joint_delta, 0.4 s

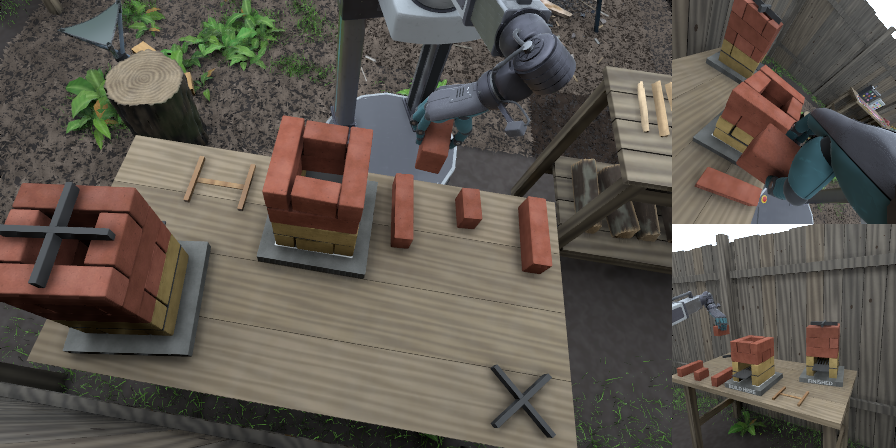R joints 9 104 121 -38 -111 93, 593 -192 368, 0 1 -100, -41 -91 -1, 45, tips 15 16 122, 20 76 123, 4 76 123, -13 76 119, -28 76 107. Torso joints 619. Base. Camera 1034 -498 990, -42 12 -90, 18 98 4

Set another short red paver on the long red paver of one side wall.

R591503511495571402485t499526492i500485498m500493498r500498500l500499500 B500500500
